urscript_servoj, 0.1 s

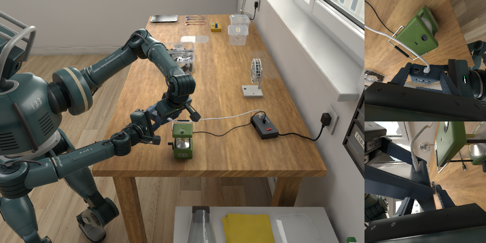R joints 86 -21 -95 61 1 23 -15, 336 393 150, -27 96 -6, 21 0 -98, 54. L joints -40 132 37 83 -53 113 13, 389 389 158, -49 7 -87, -11 -99 -2, 68. Torso joints 181. Camera 1038 -123 761, -60 53 -60, 69 73 -3
servoj([1.5078, -0.3622, -1.6513, 1.0730, 0.0097, 0.4042, -0.2653]) # right
rq_move(130) # right
servoj([-0.7000, 2.3024, 0.6457, 1.4523, -0.9177, 1.9718, 0.2261]) # left
rq_move(98) # left
set_torso([0.181])

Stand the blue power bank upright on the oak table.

servoj([1.5116, -0.2856, -1.6481, 1.1602, 0.0058, 0.3939, -0.2648]) # right
servoj([-0.7011, 2.3054, 0.6461, 1.4492, -0.9158, 1.9763, 0.2251]) # left
rq_move(121) # left
